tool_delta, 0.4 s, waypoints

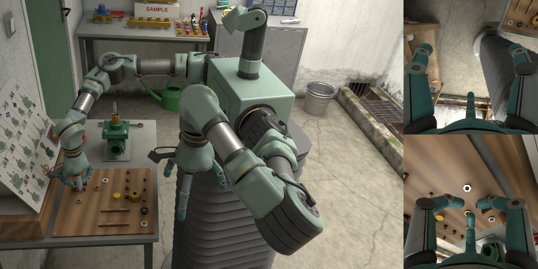R -357 907 923, 1 100 -1, -44 1 90, 26, tips 0 -21 133, 18 11 132, -18 11 133. L 25 602 625, 0 100 0, -73 0 68, 142, tips 0 82 147, 71 -41 147, -71 -41 147. Base. Camera 967, 5 57 82, 100 -9 0

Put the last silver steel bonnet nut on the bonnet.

R507483526499501495501t500500500i499500500m500500500 L500500500 B500500500
